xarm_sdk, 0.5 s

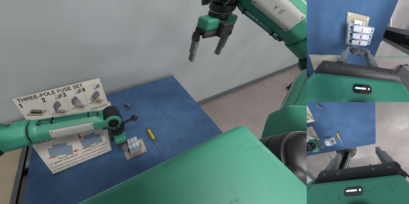R 436 -380 489, 0 0 -100, 0 -100 0, 110. L 396 14 97, -21 0 -98, -98 -1 21, 49. Base. Camera 125 -33 723, 58 -25 -77, -40 -92 0
right.set_servo_cartesian([436.4, -379.7, 488.9, -179.9, 0.1, 0.0])
right.set_gripper_position(850)
left.set_servo_cartesian([396.4, 14.0, 96.6, 167.6, 0.0, -89.3])
left.set_gripper_position(380)
base.move(0.0, 0.0, 0.0)

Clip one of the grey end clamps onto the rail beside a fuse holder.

right.set_servo_cartesian([436.7, -379.7, 488.8, -180.0, 0.1, 0.0])
left.set_servo_cartesian([396.7, 10.1, 44.1, 167.7, 0.0, -89.3])
left.set_gripper_position(303)
base.move(0.1, -0.1, 0.0)
